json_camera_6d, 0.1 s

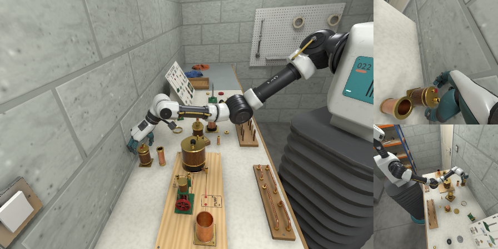R -196 101 809, -13 70 70, -78 36 -51, 62, tips 15 9 125, 24 86 125, 6 86 125, -10 40 66, -21 39 59. Base. Camera 592, -6 -85 -52
{"arm": {"position": [-0.196, 0.101, 0.809], "rotation": [0.614, 0.613, -0.498, -0.778, 0.363, -0.513], "gripper": 0.062, "thumb": [0.015, 0.009, 0.125], "index": [0.024, 0.086, 0.125], "middle": [0.006, 0.086, 0.125], "ring": [-0.010, 0.040, 0.066], "little": [-0.021, 0.039, 0.059]}, "base": [0.000, 0.000, 0.000]}

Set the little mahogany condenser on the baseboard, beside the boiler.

{"arm": {"position": [-0.196, 0.112, 0.815], "rotation": [0.613, 0.612, -0.500, -0.779, 0.365, -0.509], "gripper": 0.066, "thumb": [0.015, 0.006, 0.125], "index": [0.024, 0.088, 0.125], "middle": [0.006, 0.088, 0.125], "ring": [-0.010, 0.040, 0.067], "little": [-0.021, 0.039, 0.060]}, "base": [0.000, 0.000, 0.000]}
